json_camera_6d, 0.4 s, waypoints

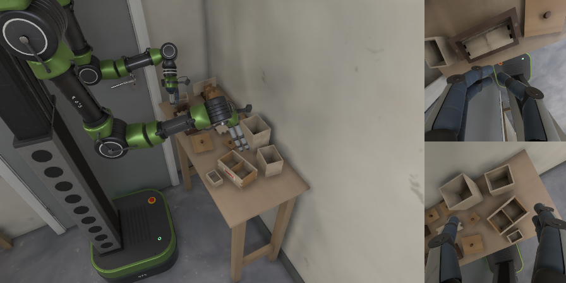R 109 -38 1091, 43 51 74, 8 80 -60, 126, tips 0 -75 146, 12 74 147, -12 74 147. L -178 -181 1354, 4 69 73, -1 73 -69, 5, tips 0 11 145, 12 -11 146, -12 -11 146. Base. Camera 1005, -4 -68 -73
{"right": {"position": [0.109, -0.038, 1.091], "rotation": [0.897, -0.319, -0.305, 0.079, 0.796, -0.600], "gripper": 0.126, "thumb": [0.000, -0.075, 0.146], "index": [0.012, 0.074, 0.147], "middle": [-0.012, 0.074, 0.147]}, "left": {"position": [-0.178, -0.181, 1.354], "rotation": [0.999, -0.021, -0.030, -0.005, 0.728, -0.686], "gripper": 0.005, "thumb": [0.000, 0.011, 0.145], "index": [0.012, -0.011, 0.146], "middle": [-0.012, -0.011, 0.146]}, "base": [0.000, 0.000, 0.000]}

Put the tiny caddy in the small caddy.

{"right": {"position": [0.109, -0.039, 1.091], "rotation": [0.897, -0.319, -0.305, 0.079, 0.796, -0.600], "gripper": 0.126, "thumb": [0.000, -0.075, 0.146], "index": [0.012, 0.074, 0.147], "middle": [-0.012, 0.074, 0.147]}, "left": {"position": [-0.179, -0.181, 1.354], "rotation": [0.999, -0.021, -0.030, -0.005, 0.727, -0.686], "gripper": 0.008, "thumb": [0.000, 0.014, 0.146], "index": [0.012, -0.012, 0.147], "middle": [-0.012, -0.012, 0.147]}, "base": [0.000, -0.001, -0.001]}
